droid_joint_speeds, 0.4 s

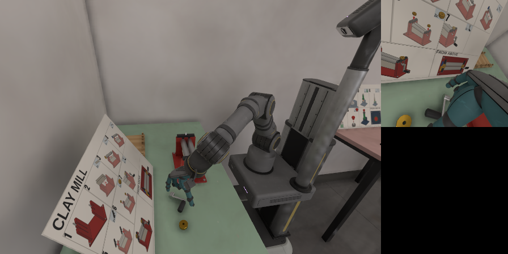R joints -30 31 12 69 -35 78 100, 508 251 94, -2 18 -98, 62 -77 -15, 60, tips 12 -10 103, 13 88 104, 5 37 63. Torso joints 385. Base. Camera 567 614 536, -19 -85 -48, -98 19 5

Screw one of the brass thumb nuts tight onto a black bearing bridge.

[-0.50, 0.24, -0.44, -0.16, -0.02, 0.02, -0.13, 0.25, 0.000, 0.000, 0.000, 0.000, 0.000, 0.000, 0.000, 0.000, 0.000, -0.002, 0.000, 0.000, 0.000]
